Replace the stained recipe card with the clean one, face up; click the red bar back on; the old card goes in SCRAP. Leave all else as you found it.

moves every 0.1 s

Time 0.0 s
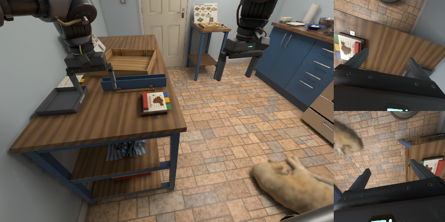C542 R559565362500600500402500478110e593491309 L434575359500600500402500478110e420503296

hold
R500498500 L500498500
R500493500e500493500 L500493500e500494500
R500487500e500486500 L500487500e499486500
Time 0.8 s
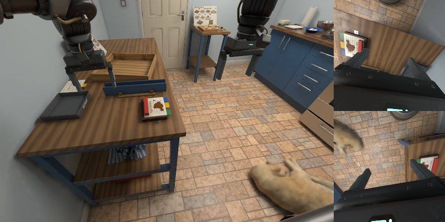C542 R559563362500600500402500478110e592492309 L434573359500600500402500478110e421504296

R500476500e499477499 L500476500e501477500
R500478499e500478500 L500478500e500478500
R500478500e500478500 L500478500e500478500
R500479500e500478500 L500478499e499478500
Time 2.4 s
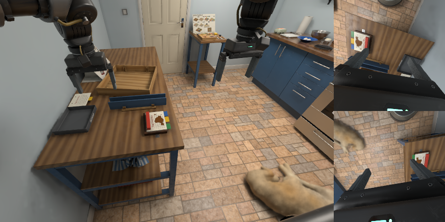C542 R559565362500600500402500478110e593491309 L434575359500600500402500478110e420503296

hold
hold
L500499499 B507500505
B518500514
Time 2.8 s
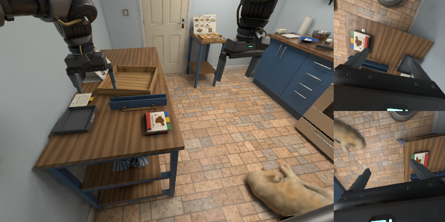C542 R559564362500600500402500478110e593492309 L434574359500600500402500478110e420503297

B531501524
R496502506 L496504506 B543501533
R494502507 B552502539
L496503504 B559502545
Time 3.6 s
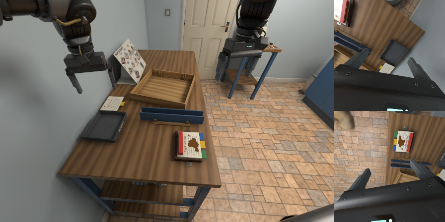C543 R559565362500600500402500478110e595491304 L434575358500600500402500478110e422503294

B544501533
L502499498 B533501524
R503498495 B521501516
R504497494 L503497496 B508500505
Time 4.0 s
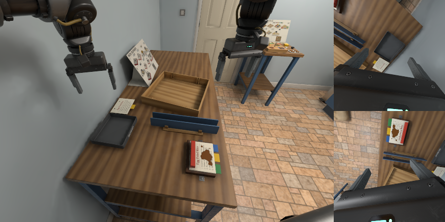C543 R559565362500600499402500478110e593491307 L434576358500600499402500478110e421503294

B501500492
B499500478
L503498498 B499500463
R502502502 B500500451
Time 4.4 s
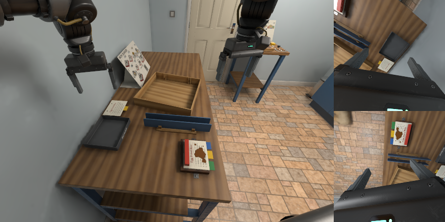C542 R560564362500600500402500478110e591491311 L435575359500600500402500478110e419503295

R502502503 L502501503 B500500441
R502501501 B500500433
R502499498 L502499499 B500500426
B500500423
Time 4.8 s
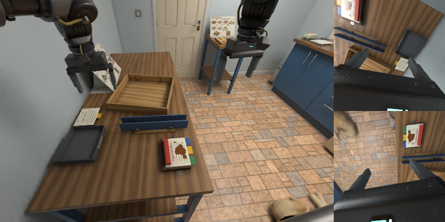C542 R560565362500600500402500478110e591491311 L435575359500600500402500478110e419503293

B500500423
B500500426
B500500430
B500500437
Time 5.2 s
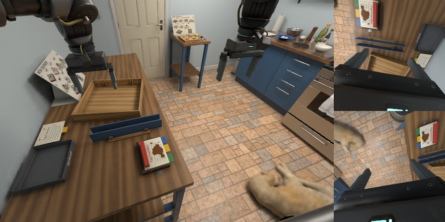C542 R560565362500600500402500478110e591491311 L435575359500600500402500478110e419503294

B500500449
B500500460
R498499499 L498500499 B500500473
R497499500 L497500499 B500500487
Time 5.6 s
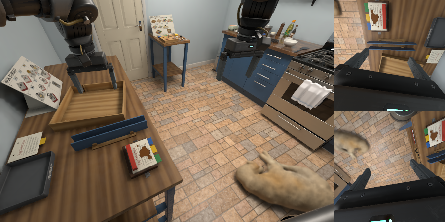C542 R560565362500600500402500478110e592491309 L435575359500600500402500478110e420503296

R496500501 L496501499
hold
L498500500
hold
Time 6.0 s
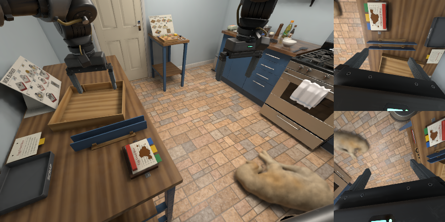C542 R559565362500600500402500478110e593491309 L435575359500600500402500478110e421503296

hold
hold
hold
hold
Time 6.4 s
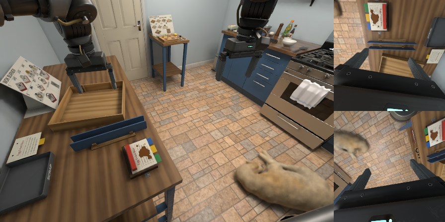C542 R559565362500600500402500478110e593491309 L434575359500600500402500478110e420503296

R481511495500483500460 L489518489500511500460
R464523491500467500460 L481535478500521500460
R454529488500459500460 L476544473500526499460
R452527488500459500460e480504512 L475542474500526499460
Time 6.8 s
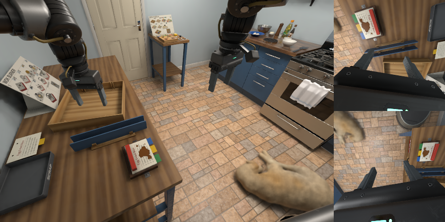C542 R545574359500600500422500437069e589493313 L427589350500600500400500507076e405505293

R454528488500458500500e479509516 L476543474500527500467
R458528488500458500500e478512518 L478542473500527500500e461518491
R461528489500458501500e475511516 L479542473500526500500e463521492
R460526490500459501500 L479542474500526500500e464526492
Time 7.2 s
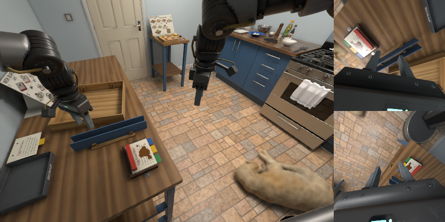C542 R527586354500600500473500404050e579497319 L417607339500600500410500544050e389513290

R459525490500458501500 L476543473500526500500e466529492
R459525489500458500500 L475543473500526500500e467532491
R459525489500460500500 L476542474500526500500e469532490
R459526489500462501500 L478542474500526500500
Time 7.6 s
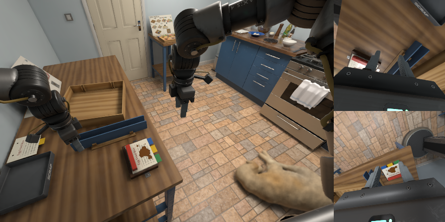C542 R510596350501600500532499405050e565500324 L408625328500600500434500575050e375526286

R459526490500465501500 L479542474500526500500e474530487
R458528489500466501500 L480539475500524500500e475532486
R457528489500465500500 L486524484499515500500
R455528488500464500500 L494509494500506500500
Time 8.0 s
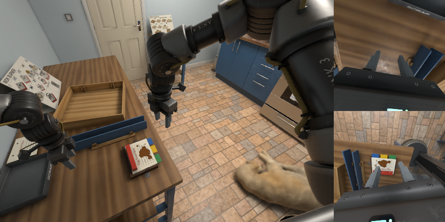C542 R492608345501600499575499433050e547506327 L401638320500600500457500590050e366537281

R456528488501462501500
R458528489501461501500e459522499
R458528489500460501500e459527499
R456529489500459500500e460533499
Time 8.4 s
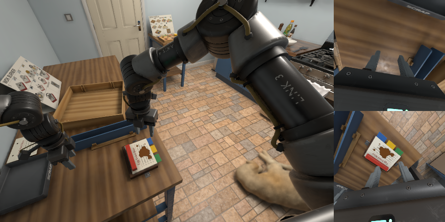C542 R473620341500600499599500484050e528516326 L401638320500600500457500590050e365537281

R457529490500459500500e464537499
R460532490500460500500e467542499
R468535492501467501500e473546500
R476538493501476501500e478545499
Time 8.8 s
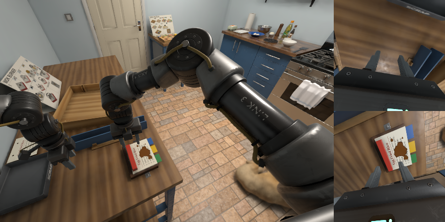C542 R458634337500600500593500536050e514533326 L401638320500600500457500590050e366537281

R486541496500487501500e484542499
R492539498e489538499
R497526499501499500500e495524500
R499509499501500500500
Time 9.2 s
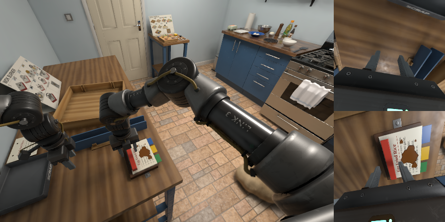C542 R455647336500600500590500543050e508548325 L401638320500600500457500590050e366537281

hold
hold
hold
hold
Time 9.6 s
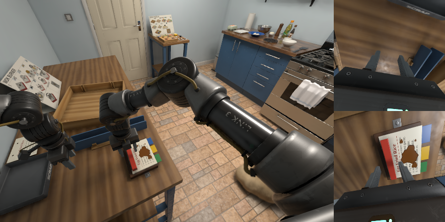C542 R455647336500600500590500543050e508548325 L401638320500600500457500590050e365537281

R501513500e501514502
R502525498e501526502
R502526498 L500500500
R501518500
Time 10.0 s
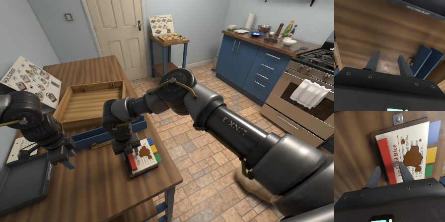C542 R455655335500600500590500543050e508555326 L401638320500600500457500590050e365537281

R500509500
hold
R500500500
R500500500500500500460
R500500500500500500460
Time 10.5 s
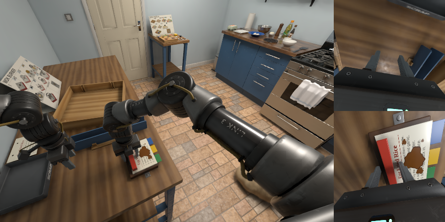C542 R455657335500600500590500543050e508557325 L401638320500600500457500590050e365537281

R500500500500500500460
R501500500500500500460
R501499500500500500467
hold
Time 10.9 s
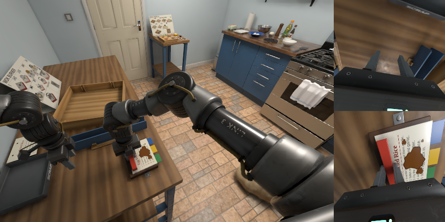C542 R455657335500600500590500543021e508557325 L401638320500600500457500590050e366537281

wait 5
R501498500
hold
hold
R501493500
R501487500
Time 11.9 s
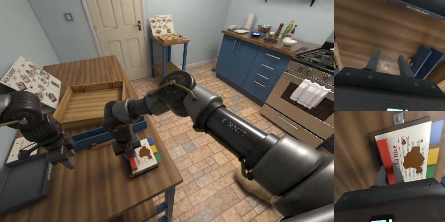C542 R456655335500600500590500543021e509556326 L401638320500600500457500590050e366537281

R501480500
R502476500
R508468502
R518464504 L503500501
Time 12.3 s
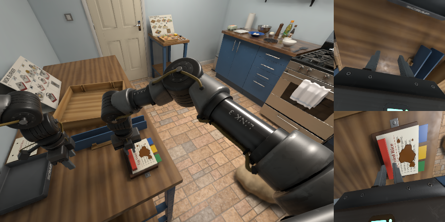C542 R458644336500600500590500543011e512549327 L401638320500600500457500590050e366537281

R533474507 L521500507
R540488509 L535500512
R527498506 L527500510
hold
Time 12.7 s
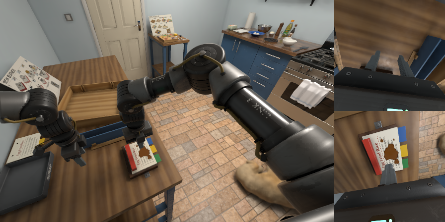C543 R469639338500600500590500543000e523542333 L410638323499600500457500590050e370538287

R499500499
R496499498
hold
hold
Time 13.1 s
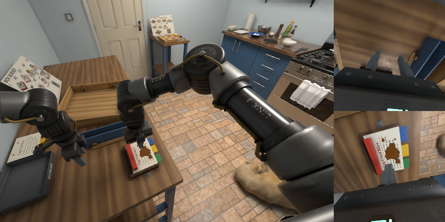C542 R470639339500600500590500543000e525542334 L410638324500600500457500590050e372538288

hold
R493505498500500500540
R482509495500500500540
R476512493500500500540
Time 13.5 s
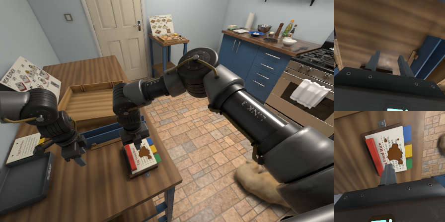C542 R465642337500600500590500543000e520544332 L410638323500600500457500590050e371538287

R478512494500500500540
R481513496500500500540
R484515496500500501540
R489519497500500501540
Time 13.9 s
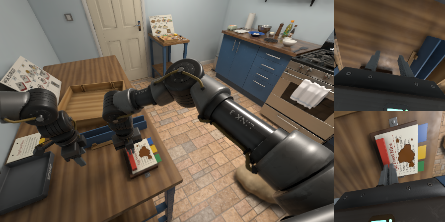C542 R457648336500600499590500543011e512550328 L410638323500600500457500590050e371538287

R494522499501500500540
R497523499501500500532
R499520500
R501511500
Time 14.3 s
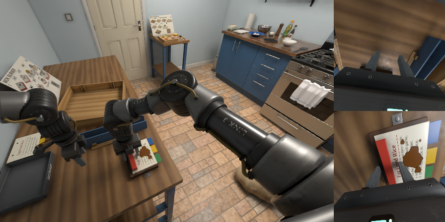C542 R456656335500600500590500543050e510557326 L410638323500600500457500590050e372538287

hold
R500500500
R500500500500500500460
R500500500500500500460
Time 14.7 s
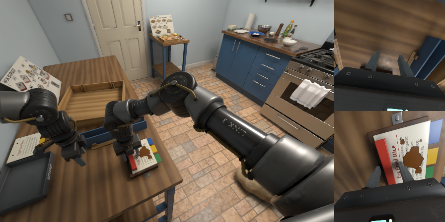C542 R456657335500600500590500543050e509557326 L410638323500600500457500590050e372538287

R500499500500500500460
hold
R500500500500500500466
hold
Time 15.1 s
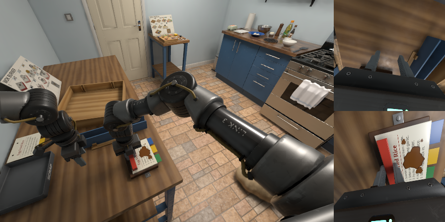C542 R456657335500600500590500543021e509557326 L410638324500600500457500590050e372538287

hold
hold
hold
hold
R502493501
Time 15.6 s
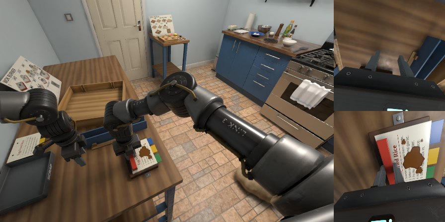C542 R456656335500600500590500543021e509557326 L410638323500600500457500590050e372538287

R502485501
R502473501
R505466501
R519467504
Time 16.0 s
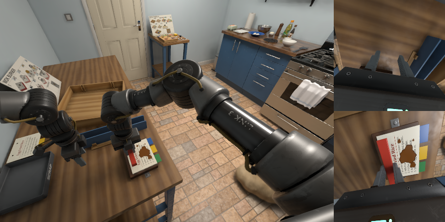C542 R457645336500600500590500543021e511550327 L410638323500600500457500590050e372538287

R536473508 L503500501
R549483512e546479520 L522500508
R555493513 L543501515
R559498513 L554501518
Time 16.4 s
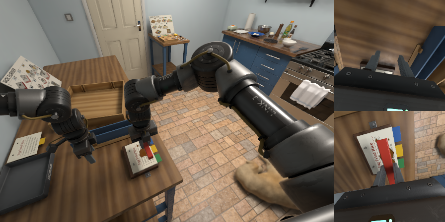C542 R477639340500600500590500543021e529542335 L421639327500600500457500590050e378538293

R559498514 L554501518
R557498513 L553501518e547502527
R556498512 L552501517
R556498512 L553500518
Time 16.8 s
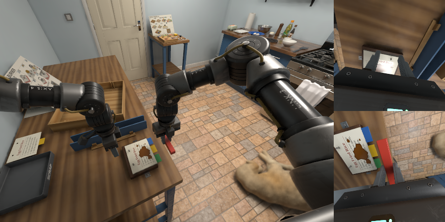C542 R501638346500600500590500543021e552540340 L444639335500600500457500590050e397540304

R556497513 L553501517
R556497513e550492497 L553501518
R557498513 L553501518
R556498512 L553501518
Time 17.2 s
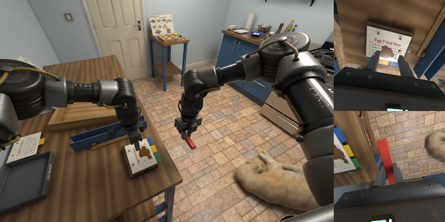C542 R525637351500600500590500543021e574537339 L466639342500600500457500590050e418543310

R553498511 L551506517e558509507
R534498507 L543519514
L531530511
L515525506
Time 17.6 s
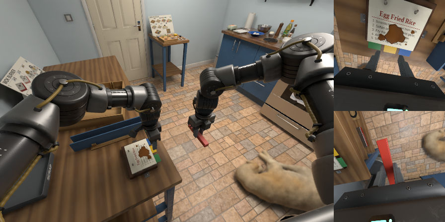C542 R536637354500600500590500543021e586537336 L482648348500600499457500590050e437550312

R496499500
hold
hold
hold
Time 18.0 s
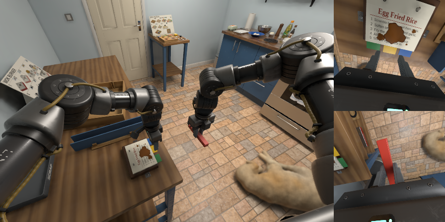C542 R537637354500600500590500543021e587537336 L483649348500600500457500590050e440552313

L501500500
R500501501
R499501501 L500501500
hold
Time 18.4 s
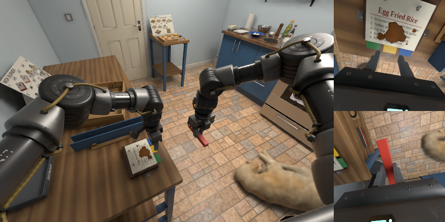C542 R537637354500600500590500543021e587537336 L483649348500600500457500590050e441552312

hold
hold
L498510499
L496521499
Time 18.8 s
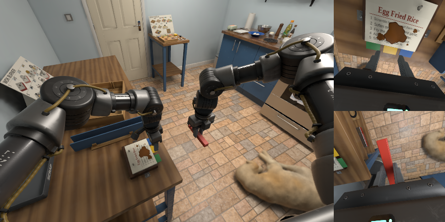C542 R536637354500600500590500543021e586537336 L482652348500600500457500590050e440553312

L497522500
L499515501500500500500
L500510500
L500507499
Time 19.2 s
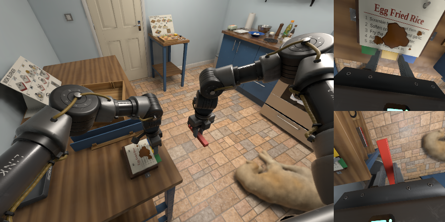C542 R536637354500600500590500543021e586537336 L482658348500600500457500590050e441559312

hold
hold
L500500500500500500460
L500500500500500500460
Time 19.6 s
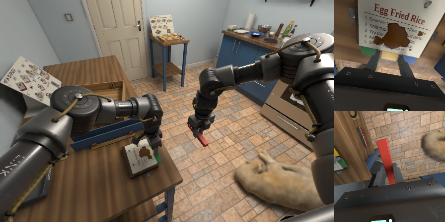C542 R537637354500600500590500543021e586537336 L482659348500600500457500590050e442560312

L500500500500500500460
L500500500500500500460
L500500500500500500490
L500500500500500500490
L500500499500500500490
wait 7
L499500499
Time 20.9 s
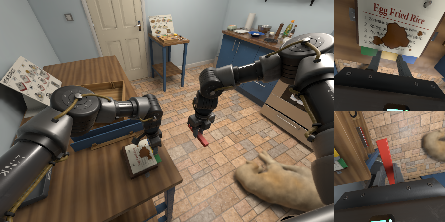C542 R536637354500600500590500543021e586537336 L482659348500600500457500590043e442560312

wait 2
L499500500
hold
L499498500
L499490500
L499479500
